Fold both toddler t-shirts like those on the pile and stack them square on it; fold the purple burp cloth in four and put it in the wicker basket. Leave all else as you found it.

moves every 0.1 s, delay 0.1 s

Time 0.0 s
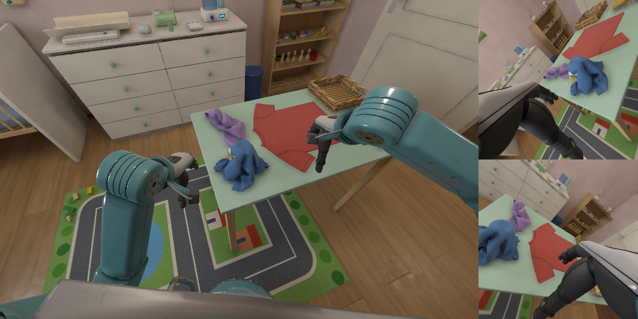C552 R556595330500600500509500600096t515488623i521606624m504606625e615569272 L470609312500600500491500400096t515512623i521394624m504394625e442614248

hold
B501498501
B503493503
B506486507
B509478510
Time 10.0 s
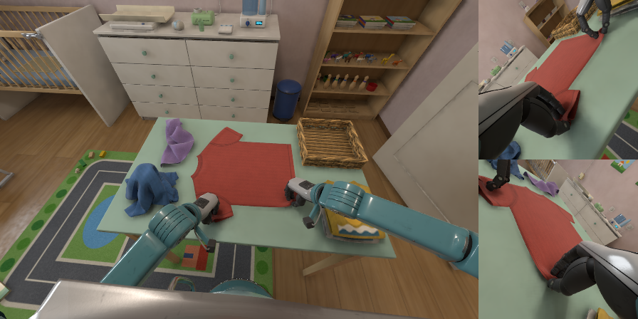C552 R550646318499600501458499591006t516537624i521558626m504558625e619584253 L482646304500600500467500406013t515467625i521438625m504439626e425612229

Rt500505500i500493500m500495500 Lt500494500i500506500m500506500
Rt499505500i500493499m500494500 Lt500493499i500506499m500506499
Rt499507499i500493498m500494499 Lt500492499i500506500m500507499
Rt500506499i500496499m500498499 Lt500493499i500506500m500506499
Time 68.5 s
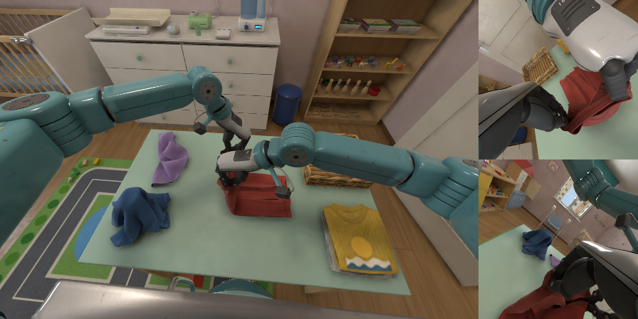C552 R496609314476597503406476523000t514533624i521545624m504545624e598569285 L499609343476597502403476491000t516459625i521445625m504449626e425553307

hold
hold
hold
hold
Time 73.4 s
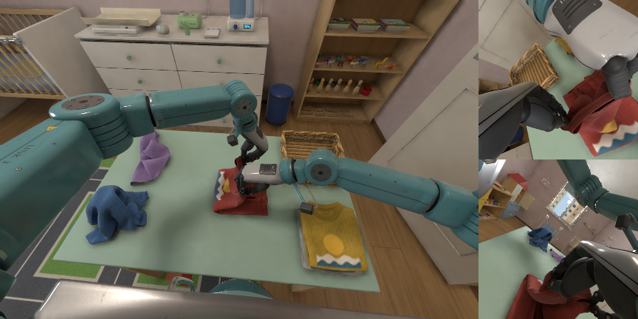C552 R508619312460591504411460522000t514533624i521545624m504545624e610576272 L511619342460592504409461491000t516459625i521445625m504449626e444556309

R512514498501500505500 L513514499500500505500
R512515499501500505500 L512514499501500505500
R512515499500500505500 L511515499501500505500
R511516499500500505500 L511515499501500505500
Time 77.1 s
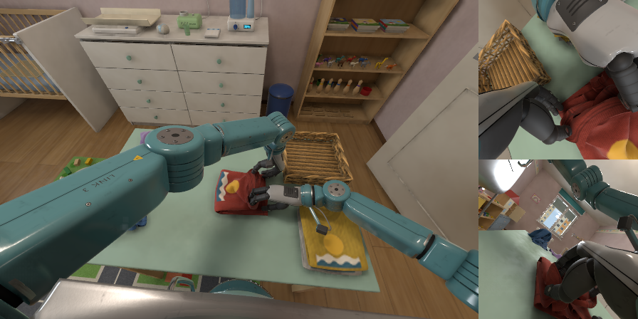C552 R521639310442581505421442521032t515523625i521571626m504570626e610593253 L523639341441581505419442490033t515477624i521428625m505429625e477564299

R502498500 L502499500
L502499500
hold
hold
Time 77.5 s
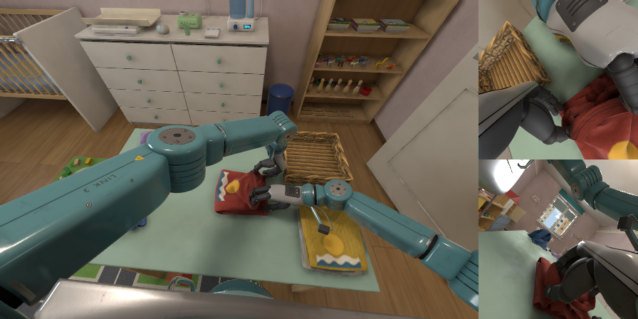C552 R521639310442581505421442521033t515522625i521571626m504571625e610592253 L524639341441581505419442490034t515478624i521429626m504429625e479564298

hold
R502497499500500498500t500495500i500505500m500505500 L501497500500500498500t500506500i500494500m500494500
R504493499500500496500t500493500i500507500m500507500 L503493500500500496500m500493500
R507489499499500494500t500494500 L506488500499500493500
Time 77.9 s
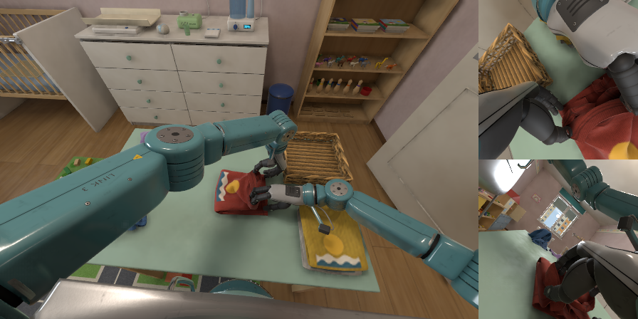C552 R522638310443582505420443521038t515520625i521573626m504573625e611592253 L525638341443582505418444490039t515480624i521426626m504426625e478564299

R508486499499501492500 L507486500499500492500
R506488499498503491500 L505487500499500491500
R502491499497505492500 L502491500499500491500
R500493499497509493500 L500494500499500492500
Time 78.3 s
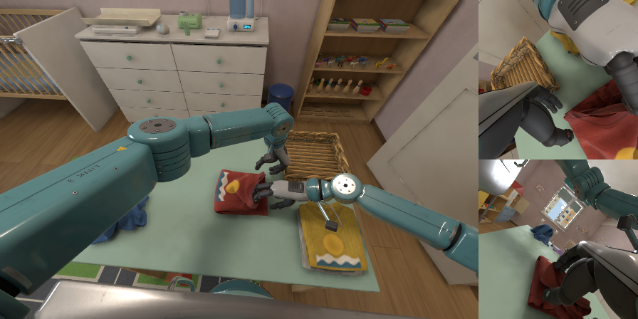C552 R525633310453588505415454525047t515516625i521577626m504578625e617584256 L528633341453588504412454491046t515484624i521423626m504422625e471562303

R499494499496511494500 L499495500499500494500
R499495499496512495500 L499495500499500494500
R499495498496512495500 L499496500499500494500
R498495499496512495500 L499496500499500494500
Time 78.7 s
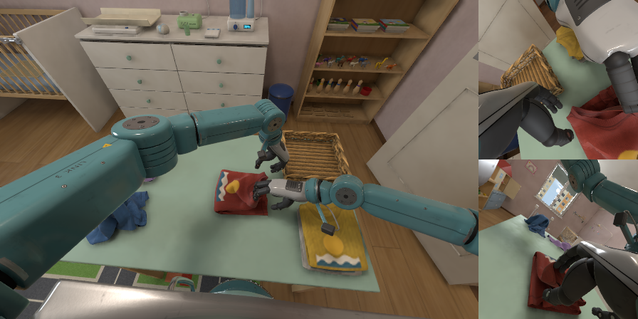C552 R525631309463592507416463540047t515516625i521577626m504578625e620576260 L528630341462593503408463491046t515484624i521423626m504422625e464563305

R498496500497512495500 L499496500500500494500
R499497500497513495500 L498497500500500494500
R499497500496513495500 L498497500499500494500
R499497500496513495500 L498497500499500494500
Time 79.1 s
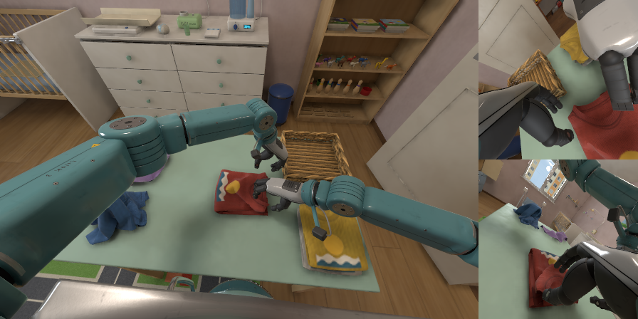C552 R525629309471595508423472557047t515516625i521577626m504578625e620580256 L527629341471596503405471491046t515484624i521423626m504422625e458564306

R499497500497512495500e492511499 L498497500500500494500
R498498499497512494500 L498498500500500494500
R497498499497512494500 L498498500499500494500
R498498500497512495500 L498498500499500494500
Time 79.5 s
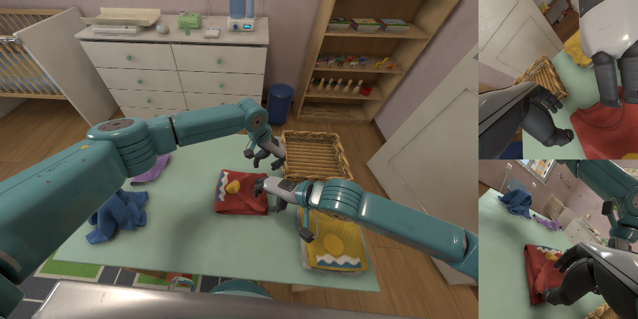C552 R524628309480598507433481572047t515516625i521577626m504578625e616585255 L527628341480598502402480491046t515484624i521423626m504422625e452565306

R498498500496512495500 L498498500499500494500
R498498499496512495500 L498499500499500494500
R497498499497512494500 L497499500499500494500
R497499499497512494500 L497499499500500494500
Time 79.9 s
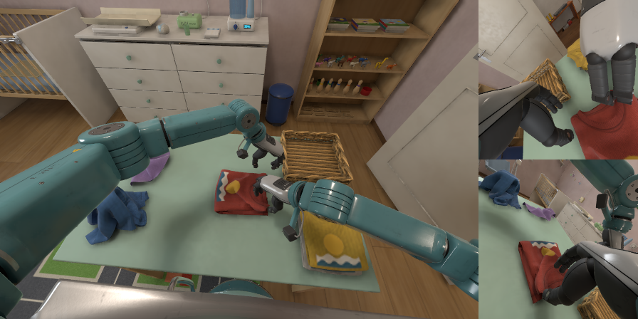C552 R524627309489599505446490583047t515516625i521578626m504578625e610590257 L526627341488599501401489492046t515484624i521423626m504422625e447567306

R497500499497512495500 L497499500500500494500
R497500500497511495500 L497500500499500494500
R497500500497509496500 L497501500499500495500
R497500500498507497500 L498500500500500496500
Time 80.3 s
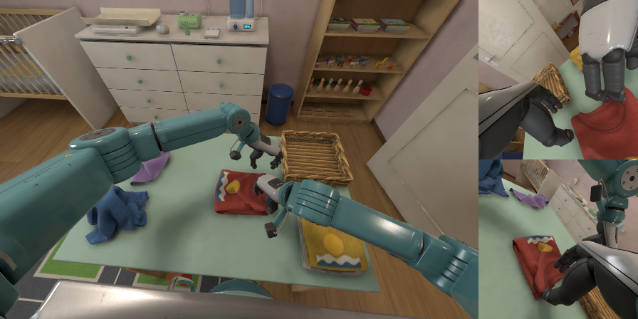C552 R523627308497600502460497592047t515516625i521578626m504578625e602594260 L525627341497600500400497492046t515484624i521423626m504422625e442569305

R498500500499505497500
hold
R500500500
hold
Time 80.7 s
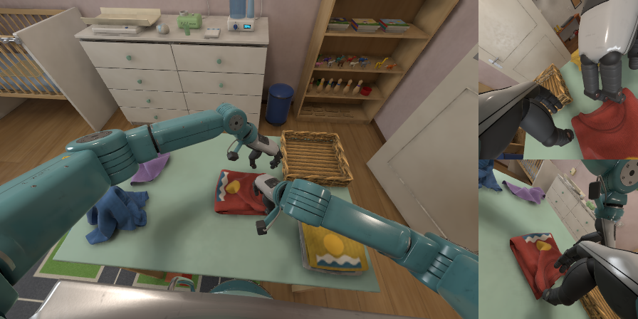C552 R522627308500600500466500594047t515516625i521578626m504578625e598596261 L525627341500600500400500492046t515484624i521423626m504422625e441571304

hold
R500502500500501500500 L500502499
R500504500500502500500 L501504499500501500500
R500506500501503500500 L502507499500502501500
R500508501502504500500 L503508499500502502500
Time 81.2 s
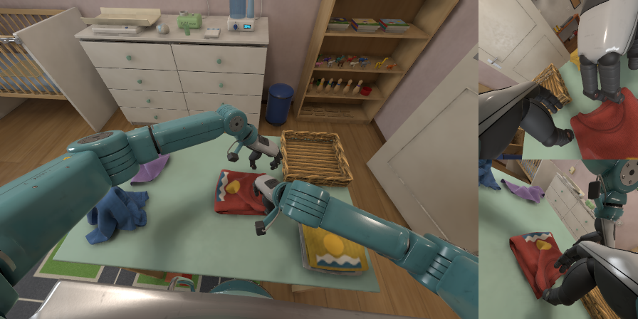C552 R522628308500600501468499595047t515516625i521578626m504578625e598596261 L525628340500600500400500492046t515484624i521423626m504422625e441571304

R500511501503505500500 L503510498500502503500
R500512501503505500500 L503511499500502503500
R500513501503506500500 L504512499500503503500
R500512501503506500500 L503512499500503503500
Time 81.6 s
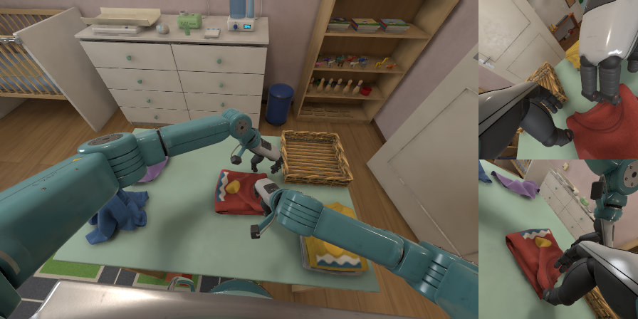C552 R522633309500600505475496597047t515516625i521578626m504578625e597599258 L527632340496600500400496496046t515484624i521423626m504422625e445572304

R500512500503506500500 L502512499500502503500
R500512500503505500500 L501513499500502503500
R499513499503504500500 L501513499500502503500
R500513499e499502496 L501513500
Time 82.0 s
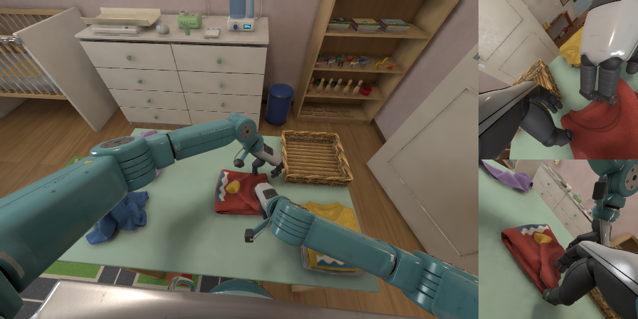C552 R522638309501600509483491598047t515516625i521578626m504578625e595602255 L527638339491600500400491500046t515484624i521423626m504422625e450573303

R500512500501501500500e501500498 L501512500
R500512500 L500512500
R500512500 L500511500
R500510500 L500510500
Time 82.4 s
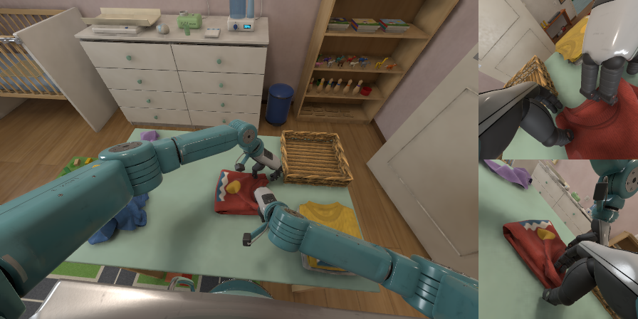C552 R522643309501599510485490598047t515516625i521578626m504578625e594603253 L527643339490600500400490500046t515484624i521423626m504422625e453575302

R500507500 L500507501
R500505500 L500505500
hold
L499503500t500500501
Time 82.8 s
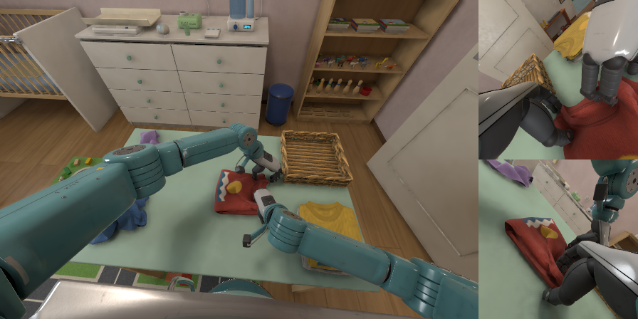C552 R522646309501599511485490598047t515516625i521578626m504578625e594603252 L528646340490600500400490500046t515484624i521423626m504422625e454576301

Li500499500
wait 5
Li500498500
Rm501500500
Ri501499499 Lt501500500
Lt501500499
hold
Ri500499500
hold
Rm499500500 Li499498500
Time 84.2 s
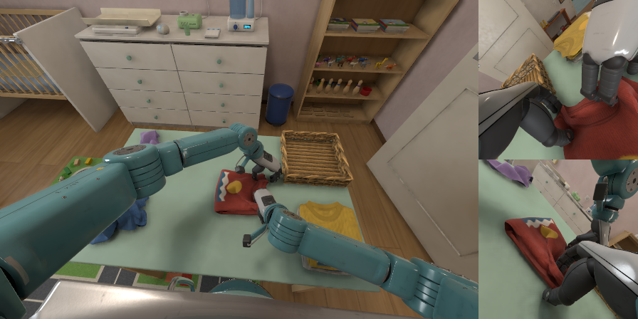C552 R522646309501599511485490598047t515516624i521578625m505578625e594603252 L528646340490600500400490500047t515484624i521423625m504422625e454576301

Rt501500499
Ri500499501 Lt500500501
Rt500504500i500496501m500496500 Lt500497501i500503500m500504500
R500502501i500495500m500495500 Lt500495500i500504500m500505500
R500502502t499504501i500495500m500495500 L498502500t500495500i500505500m500505500
R500502502499500500500t500504500i500494500m500495500 L497502500t500495500i500505500m500505500
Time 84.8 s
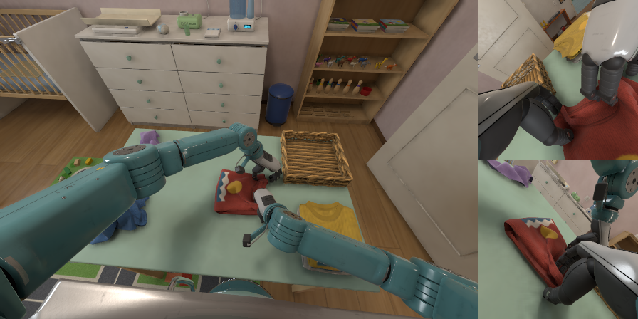C552 R522646310501599511485489598041t515519624i521576625m504574625e594603252 L527646340490599500401490500042t515483624i521425625m504426625e454576301

R500502502t500504500m500495500 L497502500t500495500i500505500m500505500
R500503502t500504500i500494500m500495500 Lt500495500i500504500m500505500
R500503502t500504500i500494500m500495500 L498503500t500495500i500504500m500505500
Rt500504500i500494500m500495500 L497503500t500495500i500504500m500505500
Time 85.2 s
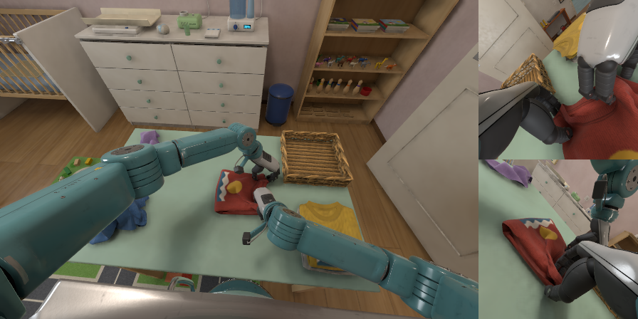C552 R522646311500599511485489598032t515523624i521571626m504569625e594603253 L527646340490599500401490500033t515480625i521431625m504432625e453576301

R501503501t500504500i500493500m500495500 Lt500494500i500504500m500505500
R501503502t500504500i500493500m500494500 L498503500t500494500i500505500m500505500
Rt500504500i500492499m500494500 L497503500t500494500i500505500m500505500
R500504501t500505500i500491499m500494500 Lt500493500i500505500m500505500
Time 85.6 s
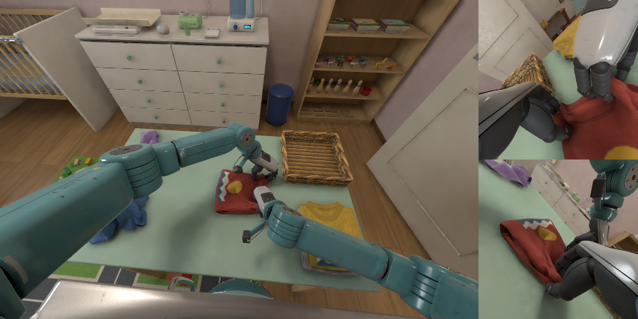C552 R522645312500599511485489598023t515528624i521567626m504564626e594603253 L526646340490599500401490500024t515476625i521436625m504438625e452576301

R500504501i500496499m500494499 L498503500t500493499i500505500m500505500
R501504501t499505500m500493499 L497503500t500497499i500505500m500505500
R501504501t499505500m500494499 L497504500i500505500m500506500
R501504501t500505500m500494500 L497504500i500506500m500506500
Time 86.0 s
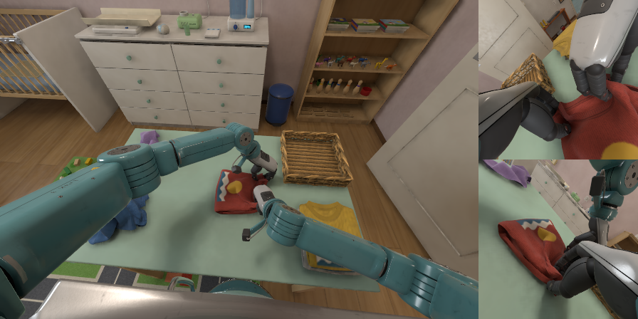C552 R522645313500599511485489598013t515533625i521564626m504558626e593603254 L525645340490599500401490500016t515473625i521441626m504443626e451576301

R500504501t500505500m500494500 Li500506500m500506500
Rt500506500m500494500 Li500506499m500506499
R501504500t500506499m500499499 Li500507499m500506499
R501504499t500507499 Lm500505499
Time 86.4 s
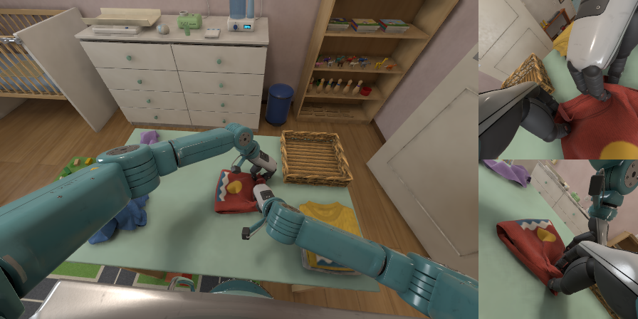C552 R522645313500599511485489598007t515536625i521562625m504554627e593603255 L525646340490600500400490500009t515473624i521448626m504449626e451577301

Rt500508499 L498503500i500505499
Rt500505499m501497499 Lt501491498i500504498m500503498
Rt501512496i500494498m501494498 Lt502482496i499509496m500506497
Rt501519492i499489496m501491496 Lt502475493i499513494m501508496
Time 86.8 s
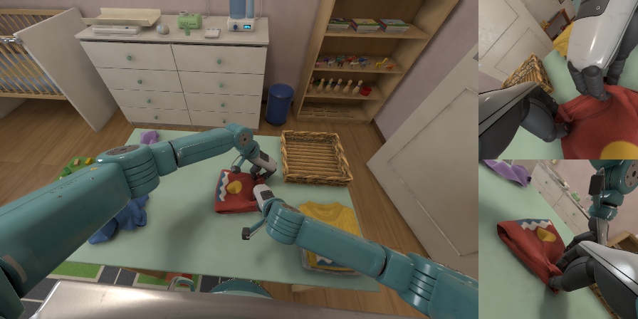C552 R522645313500599511485489598005t516539625i521562625m504556626e593603255 L525645340490600500400490500005t515472624i521452625m504452626e451577301

Rt502523490i499486495m500490495
Rt501521491m500490496
Lt503478493m500508496
Li502514494
hold
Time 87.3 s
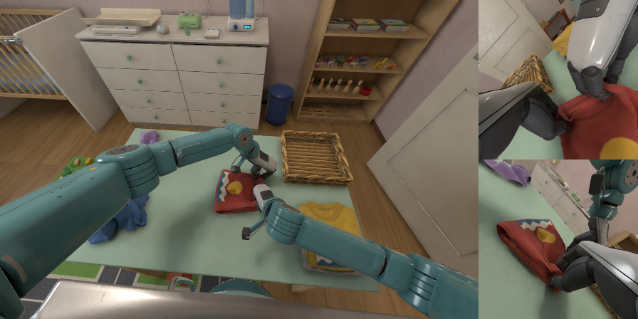C552 R522645313500599511485489598002t516541625i521560624m503555626e593603255 L525645340490600500400490500002t514469624i517451625m505452626e451577301

hold
Lt502477492m500509495
hold
hold
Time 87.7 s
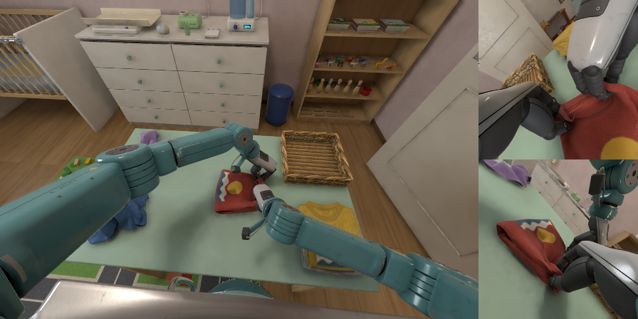C552 R522645313500599511485489598002t516541625i521560624m503555626e593603254 L525645340490600500400490500002t516469624i524452625m504452626e451577301

hold
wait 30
R501502499 L499502500
R501499499 L499499500
R501496499498500500500 L499496500
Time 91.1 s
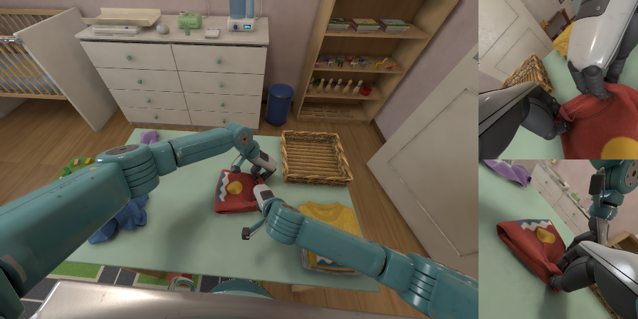C552 R522645313500599511485490598002t516541625i521560624m503555626e593603254 L524645340490599500401490500002t516469624i524452625m503452626e451577301

R500492499498500500500 L498492500
R499489499498500500500 L498489501
R498487500498500500500 L498487501
R498486501498500499500 L498487500
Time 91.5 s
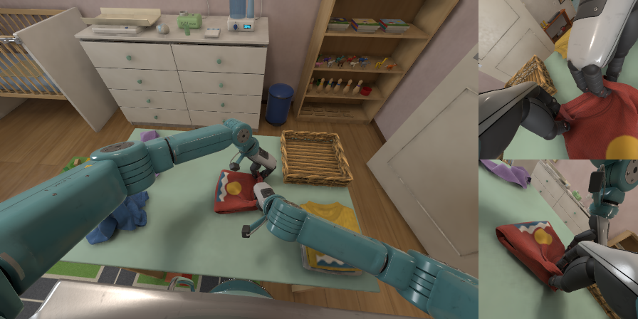C552 R521642312500600508485492599001t516540625i520559624m503555626e593602255 L524641340490599500401490500001t516469624i524452625m503453626e449575302

R497486501498501498500 L498487500
R496487500497501497500e492497512 L497487500500501499500e492492504
R495488501497501497500e490497513 L496487501
R495488501497502497500e488498512 L495488501500500499500
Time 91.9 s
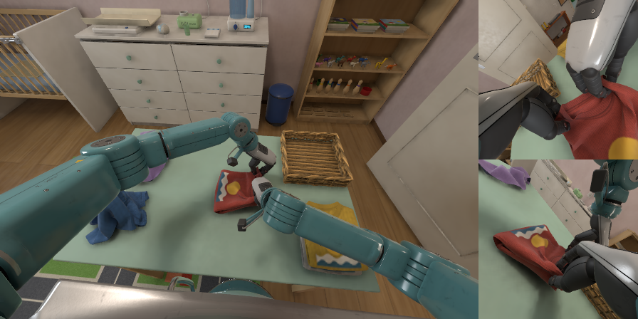C552 R520636313504600504486496599001t516540625i520559624m503555626e590601259 L523636340491600501400491501001t516469624i524452625m503453626e445573303

R495488501497502496500 L495488500499500498500
R494489501497501496500 L495488500
R494490501498501497500 L495490501500500499500
R496493500 L496493501
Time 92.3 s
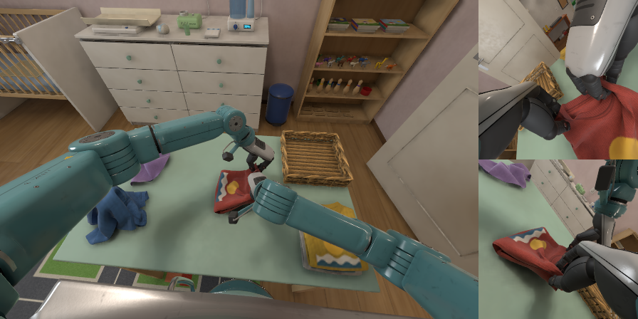C552 R518631313509600500488501599001t516540625i520559624m503555626e585600264 L521630340493600500400493501001t516469624i524452625m503453626e442571304

R497495500499500499500 L497496500
R498497500499500499500
hold
L500500500
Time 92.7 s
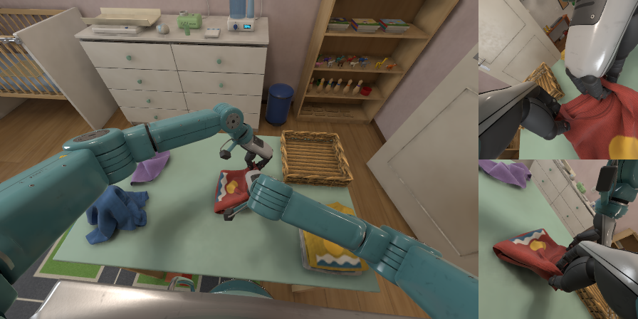C552 R517629313510599499488503599001t516540625i520559624m503555626e582600266 L519629340493600500400493500001t516469624i524452625m503453626e440570304

hold
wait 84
R499497500500500501500 L498496500500499499500
R497493500 L496492501
R494488500500499502500 L494488501500499499500
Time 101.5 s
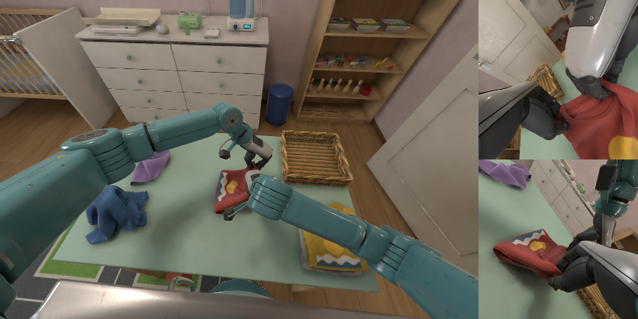C552 R517628313510600499488502599001t516540625i520559624m503555626e582600266 L519628340494600500400494500001t516469624i524452625m503453626e439570304

R493485500500498503500 L492485500500498498500
R493482499500497504500 L490482500500498497500
R493480499500497504500 L490480500499498497500
R495480499500497504500 L491480500499497498500
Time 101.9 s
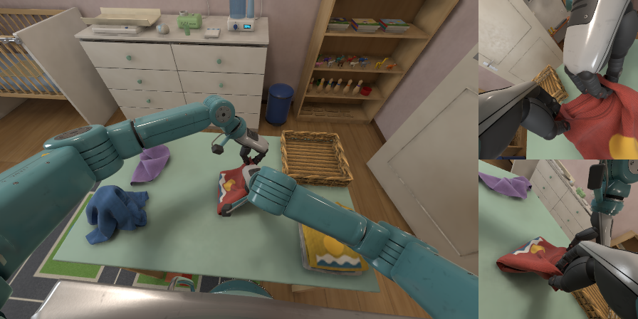C552 R514621313505600499485502599001t516540625i520559624m503554626e580599268 L515621340497600500400497497001t516469624i524452625m503453626e433568305

R497481498500497504500 L492482499500497498500
R499482498500495503500 L493482499500496498500
R500483497500493501500e506493507 L494483498500494498500
R502484496500491500500 L494483497500492499500
